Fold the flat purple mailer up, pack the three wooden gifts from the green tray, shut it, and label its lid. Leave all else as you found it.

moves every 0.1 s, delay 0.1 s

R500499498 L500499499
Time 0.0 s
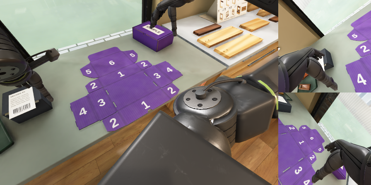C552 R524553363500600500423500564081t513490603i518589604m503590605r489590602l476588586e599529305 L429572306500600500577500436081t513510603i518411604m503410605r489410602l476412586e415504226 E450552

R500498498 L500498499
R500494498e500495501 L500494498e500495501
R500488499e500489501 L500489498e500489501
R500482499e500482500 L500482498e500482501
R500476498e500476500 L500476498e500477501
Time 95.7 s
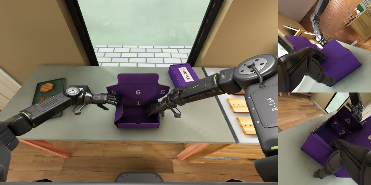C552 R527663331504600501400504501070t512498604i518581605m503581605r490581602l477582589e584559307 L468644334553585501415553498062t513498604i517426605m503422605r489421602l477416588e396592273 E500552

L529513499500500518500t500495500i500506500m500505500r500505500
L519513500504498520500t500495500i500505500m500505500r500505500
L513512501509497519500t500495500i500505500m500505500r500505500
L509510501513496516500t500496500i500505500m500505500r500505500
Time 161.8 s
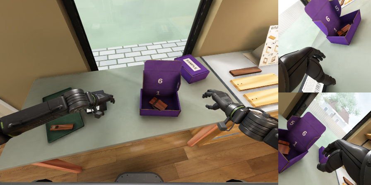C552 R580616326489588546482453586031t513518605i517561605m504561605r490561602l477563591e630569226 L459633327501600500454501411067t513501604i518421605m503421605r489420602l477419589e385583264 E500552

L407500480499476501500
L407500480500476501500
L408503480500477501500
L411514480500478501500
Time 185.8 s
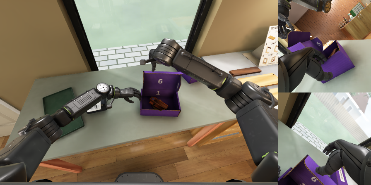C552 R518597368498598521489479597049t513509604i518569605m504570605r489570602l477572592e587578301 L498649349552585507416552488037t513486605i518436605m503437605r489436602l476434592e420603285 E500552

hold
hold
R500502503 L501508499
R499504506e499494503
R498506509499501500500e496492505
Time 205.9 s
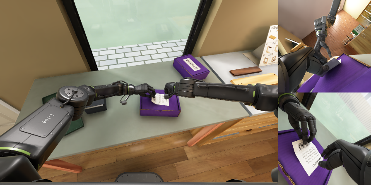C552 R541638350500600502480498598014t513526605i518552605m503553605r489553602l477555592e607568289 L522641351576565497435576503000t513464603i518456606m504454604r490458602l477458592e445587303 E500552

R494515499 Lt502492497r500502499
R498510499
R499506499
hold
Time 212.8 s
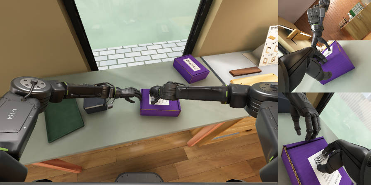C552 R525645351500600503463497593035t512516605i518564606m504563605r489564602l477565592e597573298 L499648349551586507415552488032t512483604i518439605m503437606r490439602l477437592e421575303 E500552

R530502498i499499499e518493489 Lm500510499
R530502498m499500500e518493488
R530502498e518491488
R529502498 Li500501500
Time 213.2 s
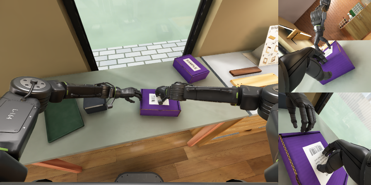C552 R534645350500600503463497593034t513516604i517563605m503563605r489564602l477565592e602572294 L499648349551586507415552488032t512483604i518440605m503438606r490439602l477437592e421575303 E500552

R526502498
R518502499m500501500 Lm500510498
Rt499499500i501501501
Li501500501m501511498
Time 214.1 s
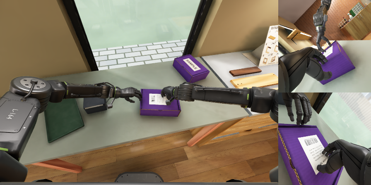C552 R541645350499600503463497593036t512515604i518563605m503564605r489564602l477565592e607570290 L499648349551586507415552488032t512483604i518440605m504438606r490439602l477437592e421575303 E500552

R511484497t501483499i499519499m500515500r500514500l500511499 L497485498t500514501i500484500m500494500r500486500l501489499
R519474492t501483500i500521499m500517500r500517500l500512497 L485471493t500517500i499483499m500489500r500484500l500487498
R527467485t500484499i500516499m500517500r500518500l500511496 L473459488t501518500i499486500m500478501r500485500l500486496
R534464480t500490499m500512500l499510495 L462455483t501515498i500487499m500478500r500487500l500489495e462460487
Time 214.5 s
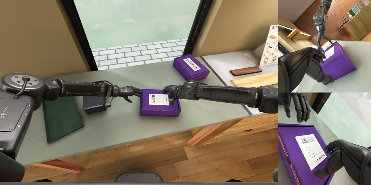C552 R545640347500600502463498593073t513497604i517585605m503581605r489581603l477579590e610567286 L496643347550587506414550488060t512499605i518421605m504430606r489422602l477423591e417571301 E500552

R537464478l499507496e529477466 L459456482m500484499l500492496
R539466478e528476463 L463463484r500494500
R539467480 L471472488r500497500l499496498
R534472482 L481483492
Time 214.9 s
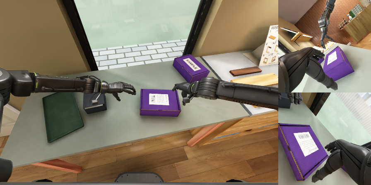C552 R557629342500600503463497593081t513490603i517589604m503590605r489590603l477585587e620560277 L485630343549587507414550488081t513510603i518412605m504411605r489411602l477413586e405559297 E500552

R526478486 Le492497494
R516486490
hold
hold
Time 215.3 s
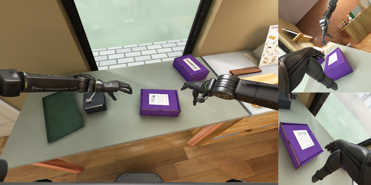C552 R565623338500600503463497593081t513490603i517589604m503590605r489590603l477585587e626556266 L481627341550587506414550488081t513511603i518412605m504411605r489410602l477412586e401556294 E500552

hold
hold
hold
hold
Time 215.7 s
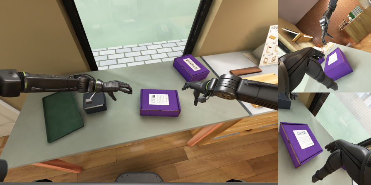C552 R565622338500600502463498593081t513490603i517589604m503590605r489590603l477585587e626555265 L481627341550587506414550488081t513511603i518412605m504411605r489410602l477412586e401556293 E500552

hold
hold
hold
hold
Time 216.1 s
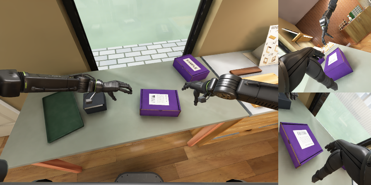C552 R565622338500600502463498593081t513490603i517589604m503590605r489590603l477585587e626555265 L481627341550587506414550488081t513511603i518412605m504411605r489410602l477412586e401556294 E500552

hold
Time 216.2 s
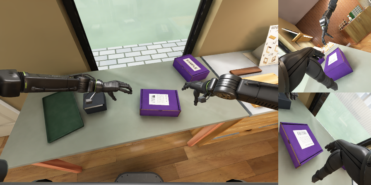C552 R565622338500600502463498593081t513490603i517589604m503590605r489590603l477585587e626555265 L481627341550587506414550488081t513511603i518412605m504411605r489410602l477412586e401556294 E500552

hold
hold
hold
hold
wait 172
done
